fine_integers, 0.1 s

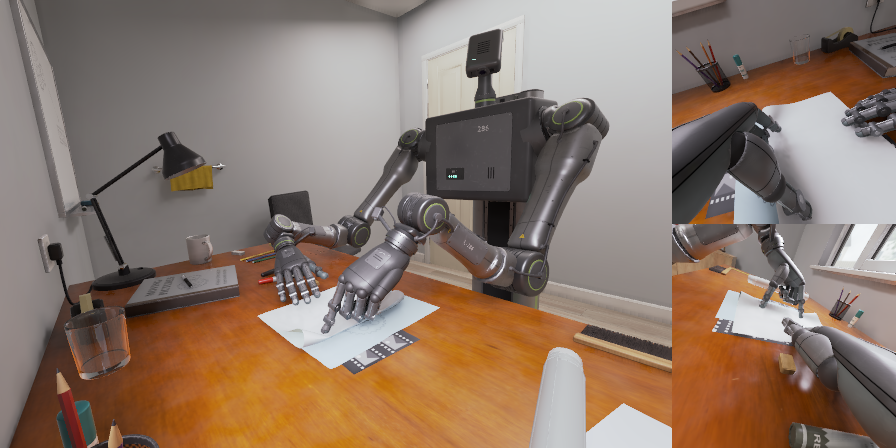R 703 -124 713, -12 34 -93, 43 86 26, 34, tips 66 124 89, 31 167 120, 5 183 121, -21 173 115, -47 146 101. L 743 102 765, 2 -34 -94, -100 -7 0, 83, tips 19 13 147, 19 -124 148, 7 -52 88, -12 -48 79, -25 -47 71. Camera 1099 558 1057, -58 -80 -18, -80 59 -7
70277,-12443,71337,-6164,-28436,-4630,3370,6577,12354,8883,3104,16726,11982,501,18282,12098,-2142,17276,11521,-4735,14629,10124,74270,10153,76453,21007,-19651,3717,8333,1900,1322,14678,1883,-12420,14784,742,-5162,8844,-1216,-4822,7856,-2499,-4653,7111

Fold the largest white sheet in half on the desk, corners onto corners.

70289,-12456,71254,-6204,-28392,-4566,3410,6584,12349,8886,3138,17047,11567,501,18270,12113,-2142,16974,11924,-4736,14623,10131,74321,10256,77835,21084,-19590,3691,8197,1756,1275,14690,1695,-12410,14789,707,-5135,8829,-1224,-4826,7848,-2516,-4650,7140
